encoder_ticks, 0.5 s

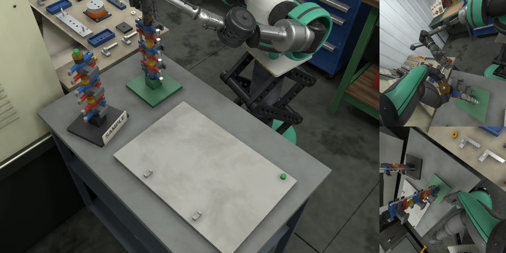R joints 0 77 30 119 122 -81 105, 404 -236 247, -2 99 -17, 40 -15 -90, 96, tips 15 -12 123, 21 106 124, 4 106 125, -13 107 122, -28 104 102. L joints 117 -4 -68 34 121 -102 -62, 503 -89 338, 0 -1 -100, 44 90 -1, 26, tips 15 -27 124, 24 -67 125, 6 -67 125, -10 -42 56, -22 -42 51. Torso joints 230. Base. Camera 918 925 1079, -31 -55 -77, -86 50 -1
2046,2919,2391,3404,3433,1129,3241,96,15,-12,123,21,106,124,4,106,125,-13,107,122,-28,104,102,3375,1997,1272,2439,3426,882,1337,26,15,-27,124,24,-67,125,6,-67,125,-10,-42,56,-22,-42,51,230,0,0,2048

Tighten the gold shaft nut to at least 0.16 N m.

2047,2919,2393,3404,3435,1128,3242,96,15,-12,123,21,106,124,4,106,125,-13,107,122,-28,104,102,3387,2126,1198,2684,3427,1069,1619,30,15,-24,124,25,-70,125,6,-70,125,-10,-42,56,-22,-42,51,228,0,0,2048
